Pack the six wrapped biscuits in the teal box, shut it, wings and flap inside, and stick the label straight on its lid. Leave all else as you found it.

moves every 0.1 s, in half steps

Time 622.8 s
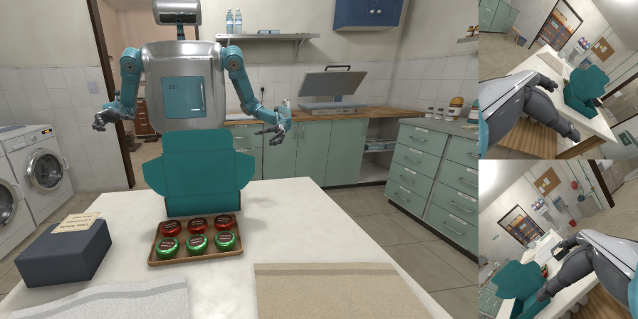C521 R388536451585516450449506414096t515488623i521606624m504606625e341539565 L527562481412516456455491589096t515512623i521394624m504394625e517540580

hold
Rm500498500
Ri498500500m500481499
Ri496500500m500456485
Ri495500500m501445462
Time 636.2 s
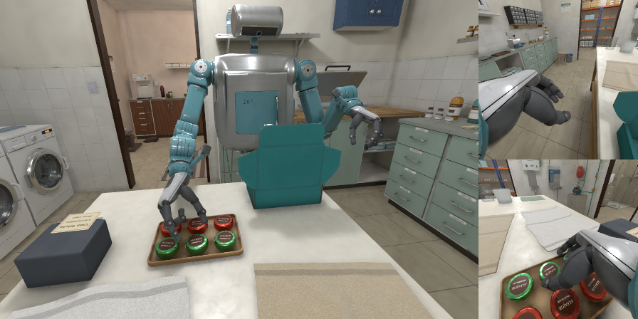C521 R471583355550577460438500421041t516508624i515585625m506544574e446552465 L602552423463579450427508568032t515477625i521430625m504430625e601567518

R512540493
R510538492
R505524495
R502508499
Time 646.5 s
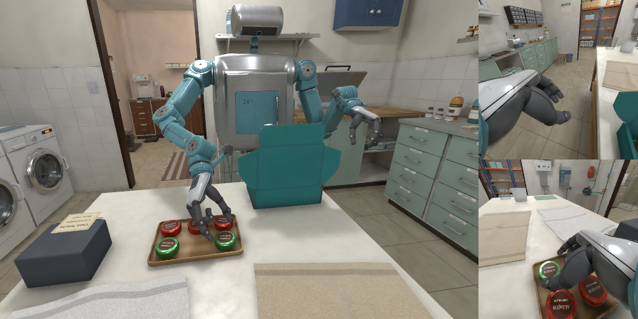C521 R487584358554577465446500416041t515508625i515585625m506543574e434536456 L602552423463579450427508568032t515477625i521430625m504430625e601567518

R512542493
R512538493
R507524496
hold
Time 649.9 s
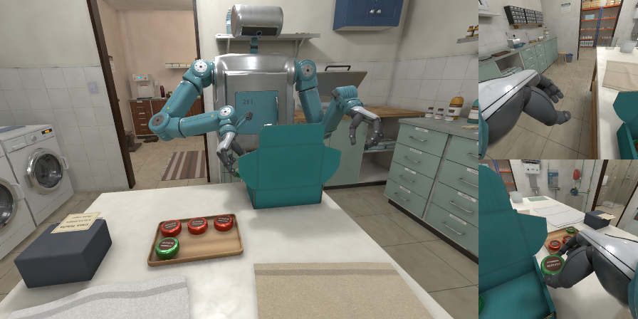C521 R503570411549577459436500423030t515515624i515576625m506544563e426547469 L602552423463579450427508568032t515477625i521430625m504430625e601567518

R612506499500506500500e619528470
R612504497500506500500e617518476
R612506497e616510482
R604504497500504500500e608504488
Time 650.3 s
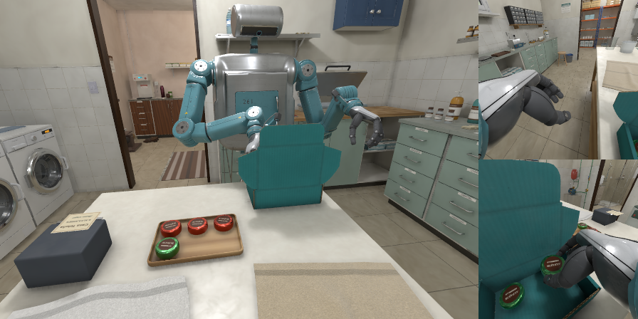C521 R526571411547577457433500426030t515515624i515576625m506544563e451551463 L602552423463579450427509568032t515477625i521430625m504430625e601567518

R564502500e567500494
R523500500
hold
hold
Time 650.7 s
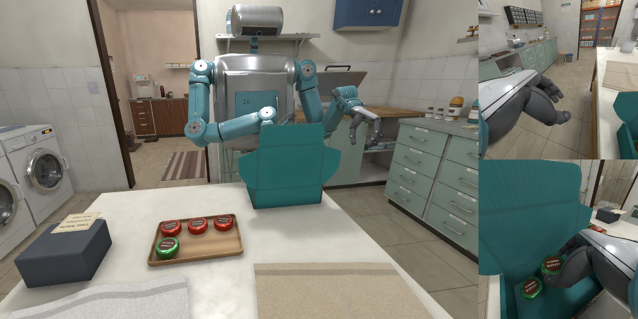C521 R535572410547577456432500427030t515515624i515576625m506544563e460551463 L602552423463579450427509568032t515477625i521430625m504430625e601567518

hold
R501536488
R501568478
R501574480
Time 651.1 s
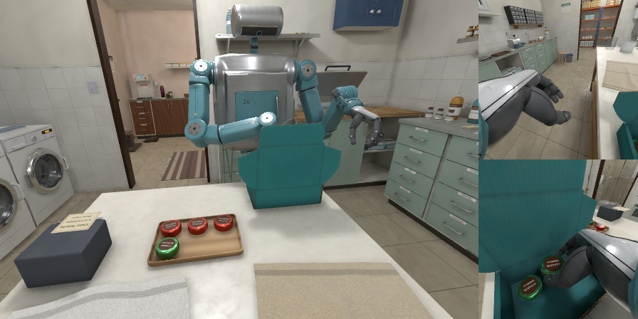C521 R535579408547577456432500427030t515515624i515576625m506544563e460553464 L602552423463579450427508568032t515477625i521430625m504430625e601567518

R500562485e500508510
R500550492e500504506
R500538494
R500522498
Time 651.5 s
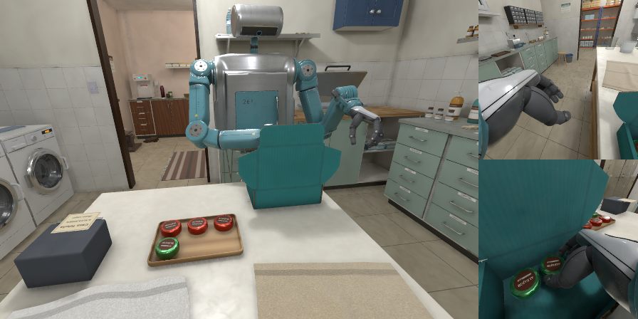C521 R535590406547577456432500427030t515515624i515576625m506544563e460554466 L602552423463579450427509568032t515477625i521430625m504430625e601567518

hold
hold
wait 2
Rt502509499i501490499
Rt500503500i500497500
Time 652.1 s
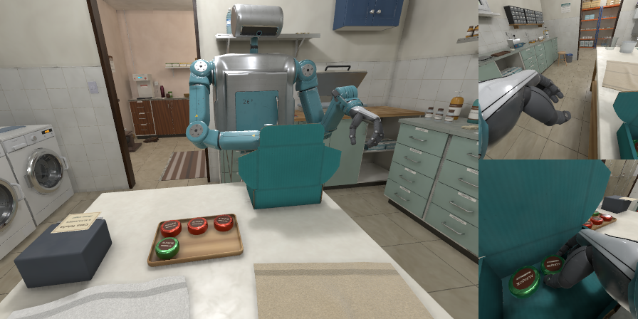C521 R535590406547577456432500427031t515515624i515576625m506544563e460554466 L602552423463579450427508568032t515477625i521430625m504430625e601567518

Rt500499500i500501500
Rt499499500i500501500
Rt499498500i500502500
Rt500498500i500502500
Rt500495500i500506500m500500502
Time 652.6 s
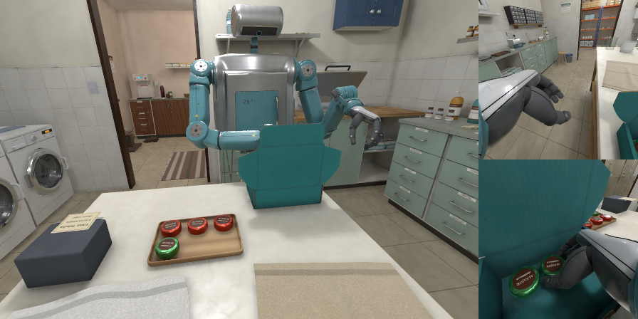C521 R535590406547577456432500427035t515512625i515579626m506544563e460554466 L602552423463579450427508568032t515477625i521430625m504430625e601567518

Rt500495500i500507500m500499506
Rt500497500m500498507
Rm500499507
R500496502m500500505
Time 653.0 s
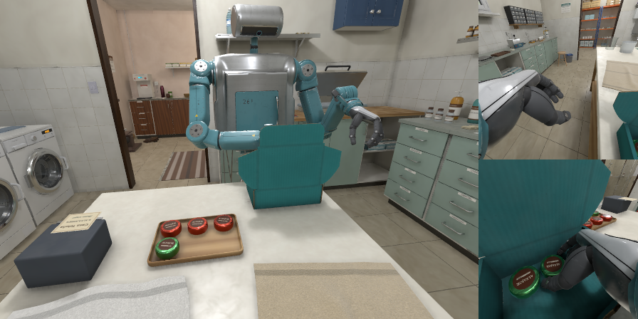C521 R535590406547577456432500427041t515508625i515585626m506543570e460554466 L602552423463579450427508568032t515477625i521430625m504430625e601567518

R496468507t500501500m500501504
R490438516
R486418523499496504500e480484481
R481416526498490508500
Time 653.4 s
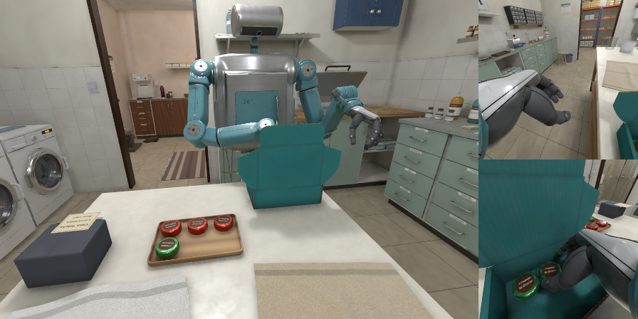C521 R533580409547577456433499426041t515508625i515586626m506543574e458553465 L602552423463578450427508568032t515477625i521430625m504430625e601567518

R467440516497480514500
R449474506495474519500
R440492500494470523500
R440494500494468523500e416468491
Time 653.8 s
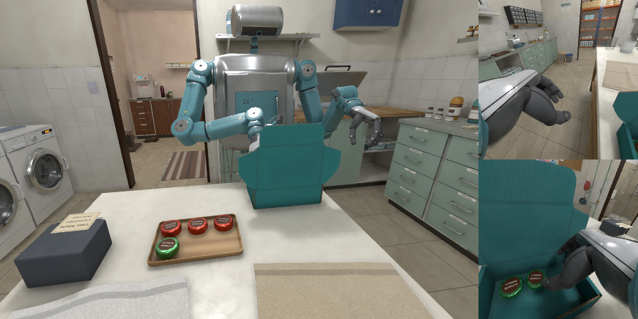C521 R524572411544581461447489416041t515508625i515586626m506544574e445549462 L602552423463578450427508568032t515477625i521430625m504430625e601567518

R440494501494468523500e415462493
R438494501494470523500e418460500
R440496501495470521500
R440496500497468522500
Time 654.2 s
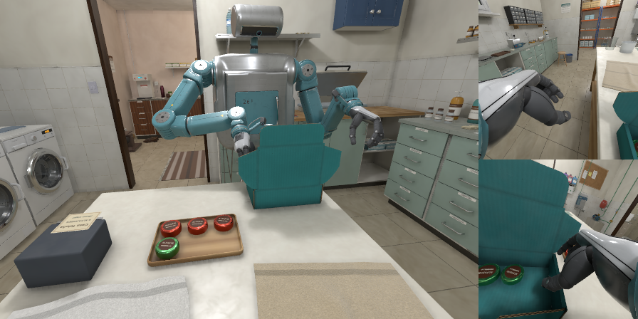C521 R511571412538586467470478407041t515508625i515586626m506544574e428541462 L602552423463578450427509568032t515477625i521430625m504430625e601567518

R440496500497468522500
R440494500494470523500
R440494500494470523500
R443496498495470521500
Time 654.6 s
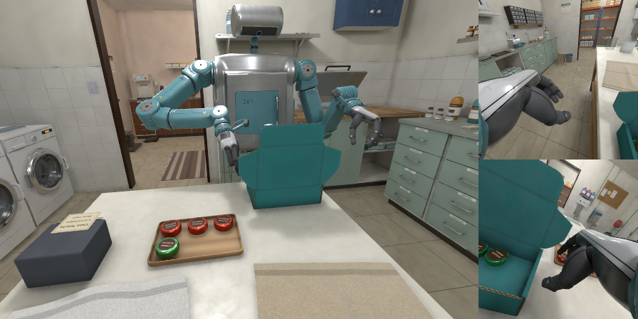C521 R498570412530591472495472404041t515508625i515586626m506544574e413531466 L602552423463578450427508568032t515477625i521430625m504430625e601567518

R449496489495470521500e446446517
R457498483495468521500
R468500471494468523500
R476502463494470523500
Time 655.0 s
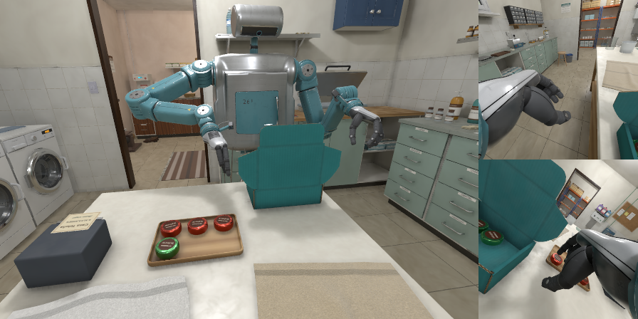C521 R489570409521594473522469408041t515508625i515586626m506544574e404521469 L602552423463578450427508568032t515477625i521430625m504430625e601567518

R485502451495470521500
R491504444495470521500
R496504441495468521500
R497504439494468523500
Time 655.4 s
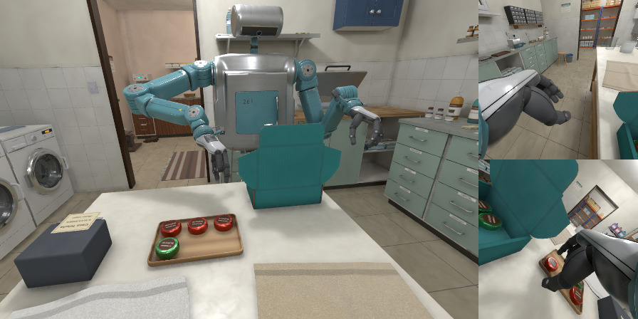C521 R486571398511596473547471416041t515508625i515586626m506544574e406516465 L602552423463579450427509568032t515477625i521430625m504430625e601567518

R499506440494470523500
R500508440494470523500
R504510443494468523500e537466458
R509514447494468523500e544464455
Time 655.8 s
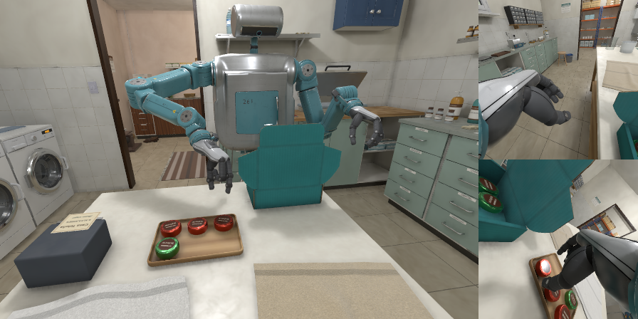C521 R486572385502596471568478431041t515508625i515586626m506544574e412511457 L602552423463579450427509568032t515477625i521430625m504430625e601567518

R517520449495470521500e552468455
R520524453495472521500
R514514470495482513500
hold
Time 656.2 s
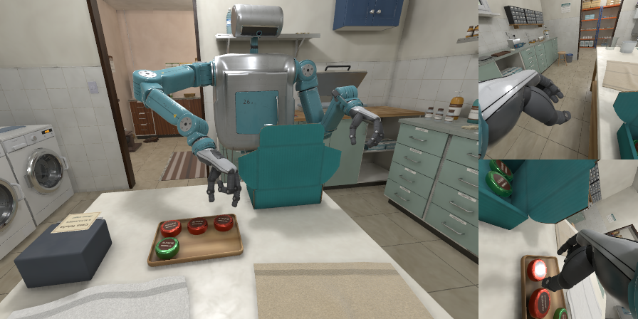C521 R489576376494594467583486446041t515508625i515586626m506544574e422505449 L602552423463579450427508568032t515477625i521430625m504430625e601567518

hold
R500500502500500500500
hold
R500510498
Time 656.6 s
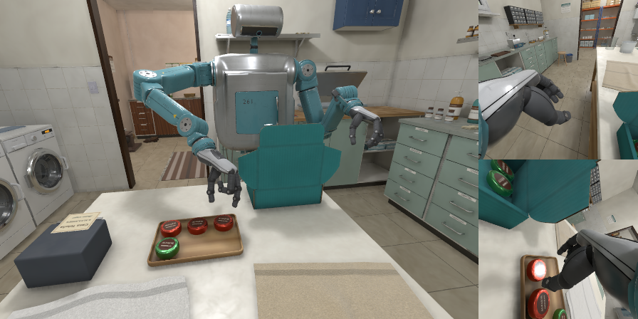C521 R489576376494594467583486446041t515508625i515586626m506544574e422505449 L602552423463579450427508568032t515477625i521430625m504430625e601567518

R499528496
R498542493
R498546491
R498544493
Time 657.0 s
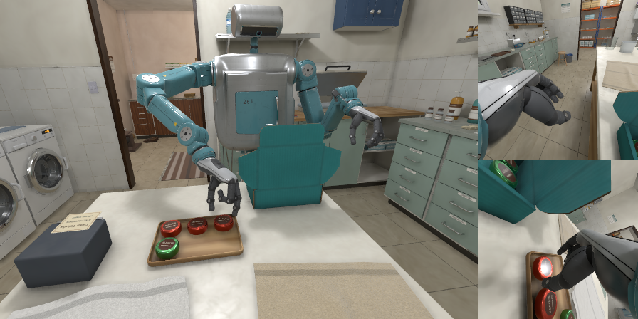C521 R488583375494594467583486446041t515508625i515586626m506544574e425509448 L602552423463579450427508568032t515477625i521430625m504430625e601567518

R500544494
R499536496
R499518496
hold
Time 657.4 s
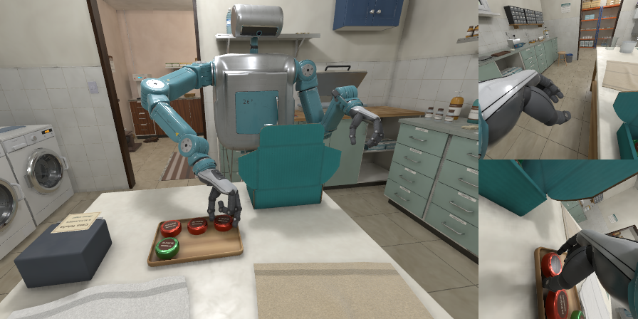C521 R488590374495594467583486446041t515508625i515586626m506544574e427513448 L602552423463578450427509568032t515477625i521430625m504430625e601567518

R498504500
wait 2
Rt500501500i500499500
Rt500504500i500497500
hold
Ri500496500
Rt501504500i500496500
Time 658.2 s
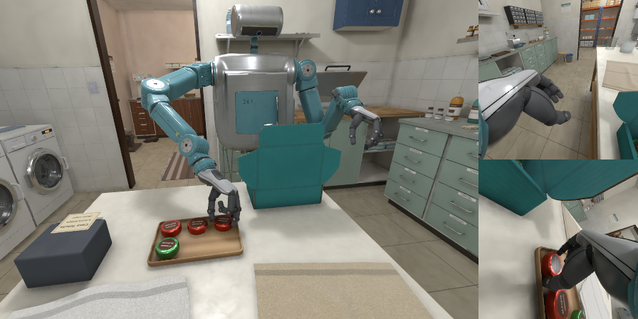C521 R488590374494594467583486446038t514510624i515582626m506544574e427513448 L602552423463578450427509568032t515477625i521430625m504430625e601567518

Ri500496500
Rt501504500i500495500
Rt501504500i500495500
Rt501504500i500494500
Rt501502500i500497500
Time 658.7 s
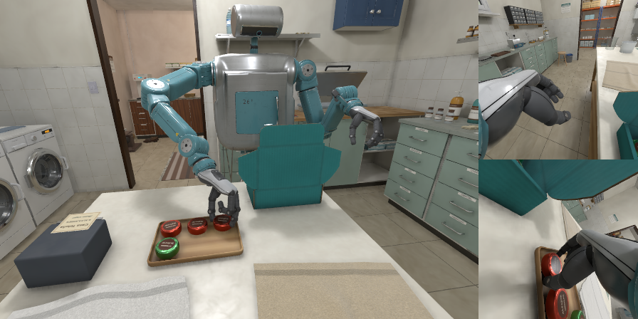C521 R488590374494594467583486446033t514512624i515577626m506544574e427513448 L602552423463578450427509568032t515477625i521430625m504430625e601567518

Rt501506500i501493499m500500499
Rt502511499i502489498m500500497
R498496500t502513499i502489498
R498466500t502514499i501488498m500500497
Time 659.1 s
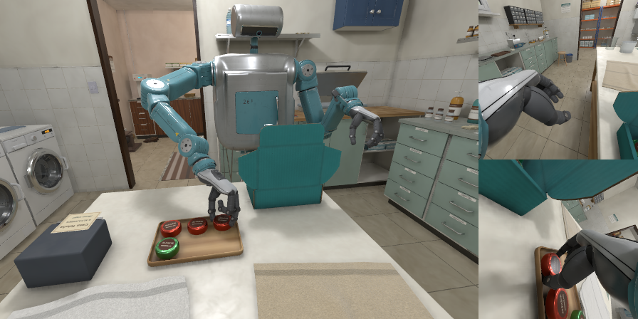C521 R488589374494594467583486446031t515513624i516575625m506544571e427513448 L602552423463579450427508568032t515477625i521430625m504430625e601567518

R497434503m500500497
R490422524m500500497e457454514
R480432549t501513498i501488498m500500497
R467454572
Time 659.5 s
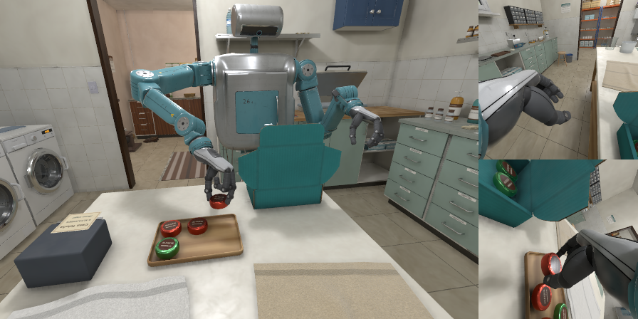C521 R485575380494594466583486446030t515514624i515575625m506544568e419505451 L602552423463578450427508568032t515477625i521430625m504430625e601567518

R461474589m500500497
R473484598
R496486598m500500497
R538490580
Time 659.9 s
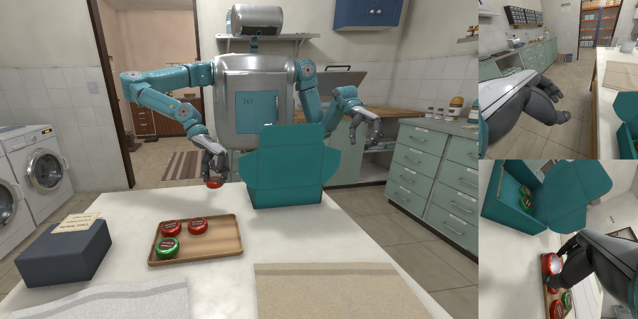C521 R482571400494594466583486446030t515514624i515575625m506544564e405506462 L602552423463578450427508568032t515477625i521430625m504430625e601567518

R575496556e524516479
R597500532m500501499e555518454
R604502520
R608502515
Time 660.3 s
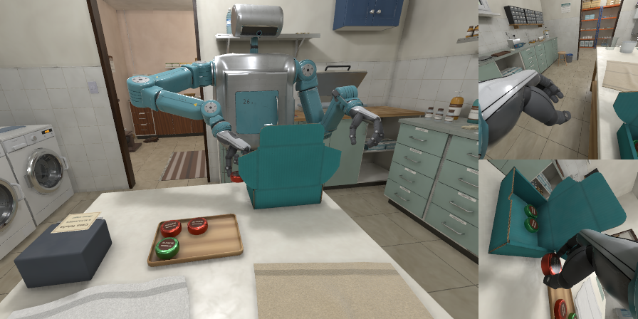C521 R502571406494594467583486446031t515514624i515575625m506545563e414510455 L602552423463579450427509568032t515477625i521430625m504430625e601567518

R608502513
R606502512e591520457
R598502510e587514464
R564500508
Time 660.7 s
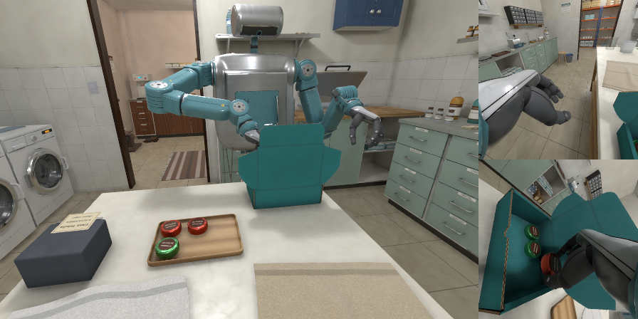C521 R523572409494594467583486446031t515514624i515575625m506545563e432514446 L602552423463579450427509568032t515477625i521430625m504430625e601567518

hold
R500500500
R498500500
hold
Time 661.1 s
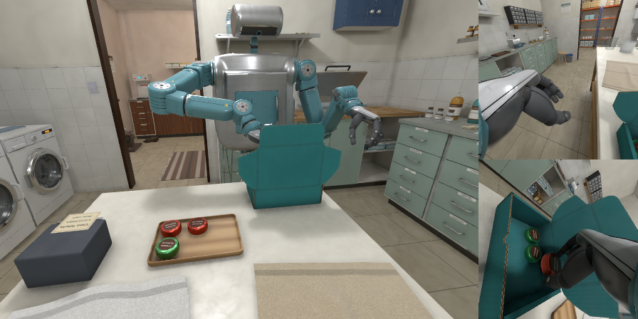C521 R524571409494594467583486446031t515514624i515575625m506545563e435515445 L602552423463579450427509568032t515477625i521430625m504430625e601567518

R498518493
R492552484
R489574479
R490570481
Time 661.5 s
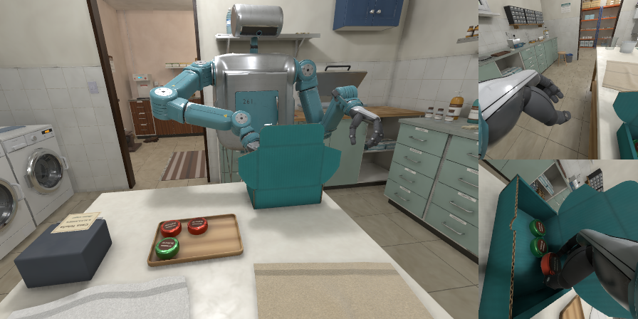C521 R522582405494594467583486446031t515514624i515575625m506545563e435520447 L602552423463579450427508568032t515477625i521430625m504430625e601567518

R493556488
R495544495
R497530497
hold
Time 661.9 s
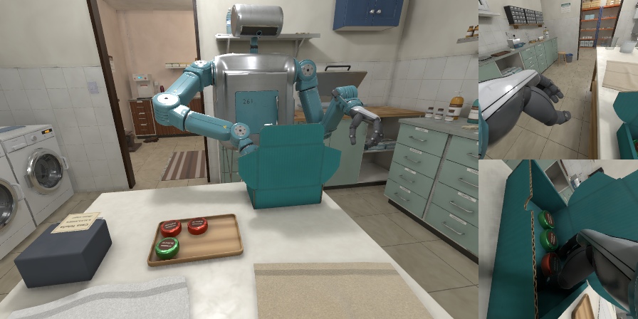C521 R522590404494594467583486446031t515514624i515575625m506545563e436525448 L602552423463579450427508568032t515477625i521430625m504430625e601567518

hold
Rt500512499
hold
Rt500509499i501491499
Rt500503500i500497500
Rt501500500i500501500
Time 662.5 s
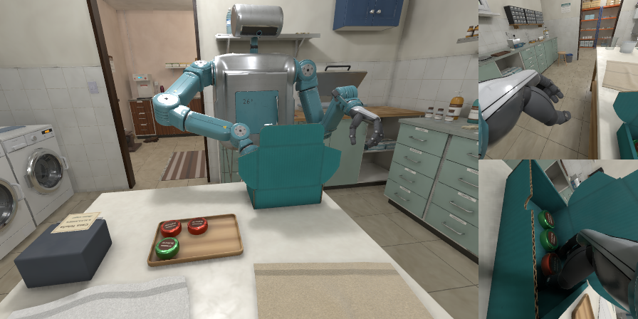C521 R522590404494594467583486446031t514514624i515575626m506545563e436525448 L602552423463579450427508568032t515477625i521430625m504430625e601567518

Rt500499500i500501500
Rt500498500i500501500
Rt500497500i500502500
Rt500494500i500507500m500500502
Rt501493500i500509500m500499506
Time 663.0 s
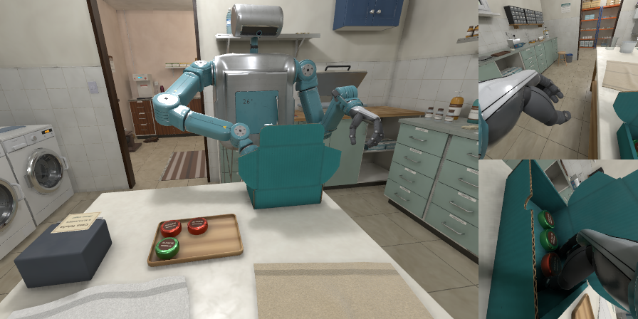C521 R522590404494594467583486446039t514509624i515582626m506545564e436525448 L602552423463579450427508568032t515477625i521430625m504430625e601567518

Rt501493500i500506500m500500506
Rm500500506
R500496502t501496500m500500505
R502470507m500499504e496478491
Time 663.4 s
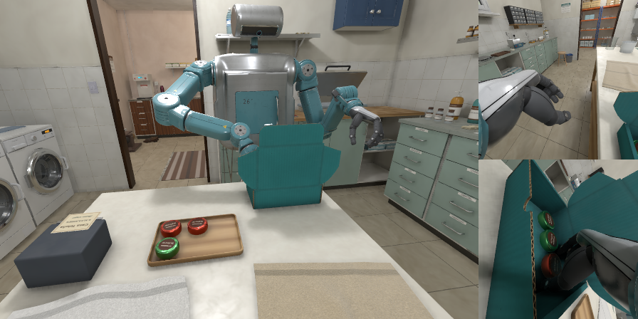C521 R522589404494594467583486446045t515504624i515586626m506544572e436525448 L602552423463579450427508568032t515477625i521430625m504430625e601567518

R503436513t501498500
R500414527500506498500t500502500m500500502
R487412534501512494500t500504500m500500501
R458436527502522490500t499505500
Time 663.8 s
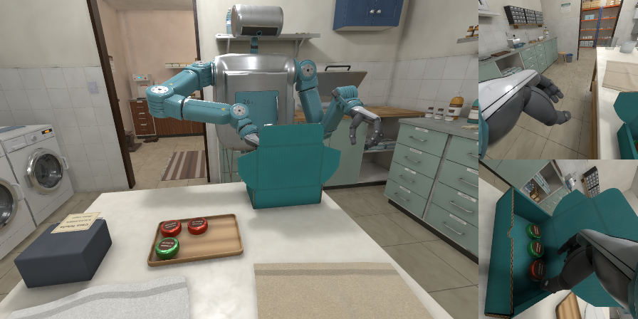C521 R520572410495594467579484441043t515506624i515586626m506543574e432518447 L602552423463578450427508568032t515477625i521430625m504430625e601567518

R430464516501530486500e437494528
R416480508502536482500e429500538
R414482505502536482500e430500542
R418486500502536484500e438500542
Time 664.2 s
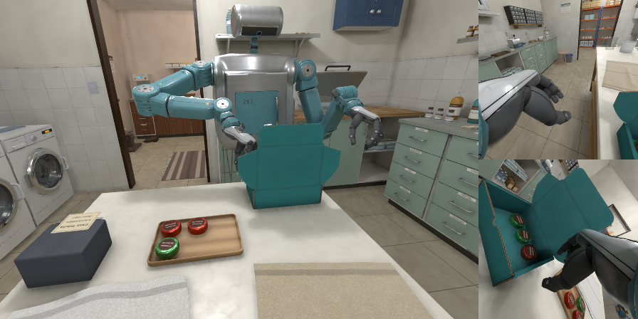C521 R503568412499595469560476423041t515508624i515586626m506543574e418517454 L602552423463578450427508568032t515477625i521430625m504430625e601567518

R421490493502536484500e444498542
R427494480502536482500
R432498467502536482500
R440504450502536484500
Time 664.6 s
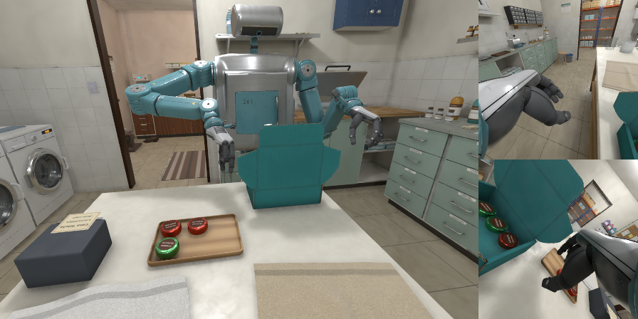C521 R488567407504596471534471410041t515508624i515586626m506543574e408517462 L602552423463578450427509568032t515477625i521430625m504430625e601567518

R449510440502536484500
R453512431502536484500
R454512427502536484500
R455512425502536482500e511504490
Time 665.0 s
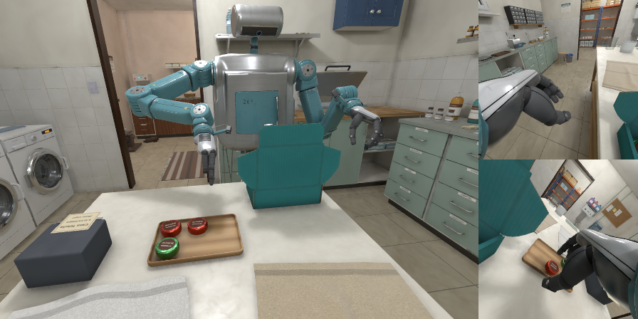C521 R478569392508595471506471405041t515508624i515586626m506543574e408519463 L602552423463579450427508568032t515477625i521430625m504430625e601567518

R454514427502536482500e516504487
R455514425500536484500e520508486
R455514425500536484500
R454514427502536484500
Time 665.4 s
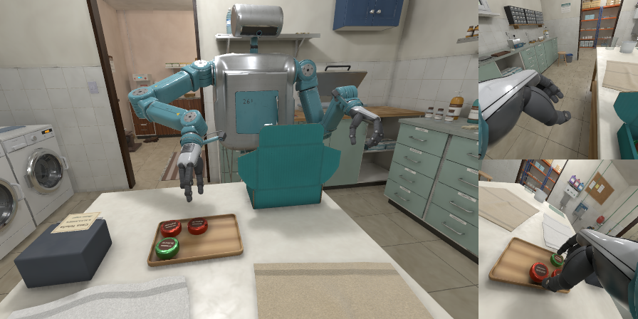C521 R469572376512595470477473406041t515508624i515586626m506543574e412520461 L602552423463579450427509568032t515477625i521430625m504430625e601567518

R454514427502536484500
R456514427500536484500
R456514427500536484500
R457514425502536484500
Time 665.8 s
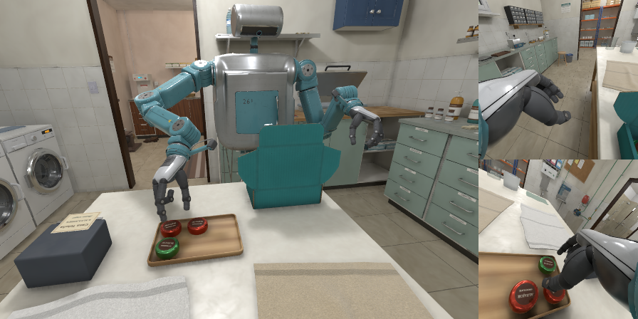C521 R459575361516593468451479415041t515508624i515586626m506543574e419523456 L602552423463579450427509568032t515477625i521430625m504430625e601567518

R460512428502534484500
R474508456500522490500
R489502485
Re499494496
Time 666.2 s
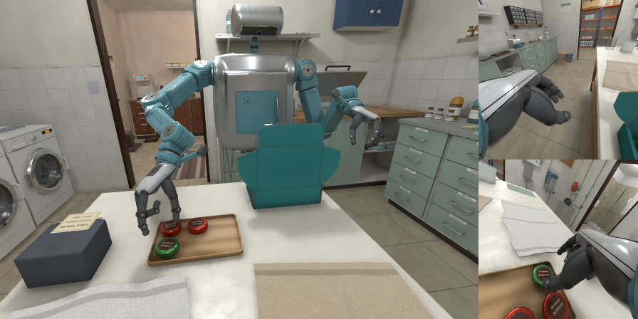C521 R455576353517593467439483422041t515508624i515586626m506543574e426524452 L602552423463579450427508568032t515477625i521430625m504430625e601567518

hold
hold
hold
hold
R503518497
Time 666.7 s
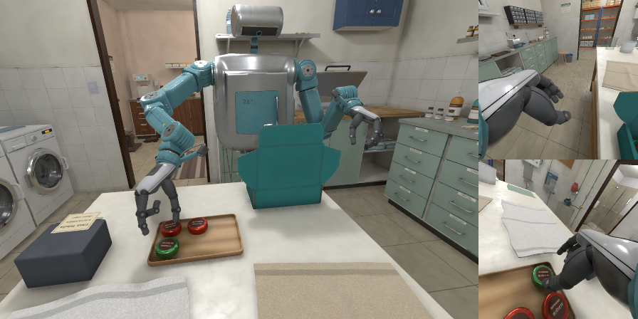C521 R455576353517593466439483422041t515508624i515586626m506543574e426523452 L602552423463578450427509568032t515477625i521430625m504430625e601567518

R505536495
R506546493
R504544493
R506544493
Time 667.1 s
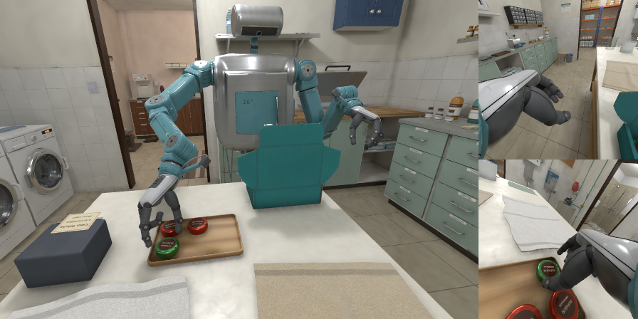C521 R456585352517593467439483422041t515508624i515586626m506543574e431527451 L602552423463579450427508568032t515477625i521430625m504430625e601567518

R506540493
R503526497
hold
hold
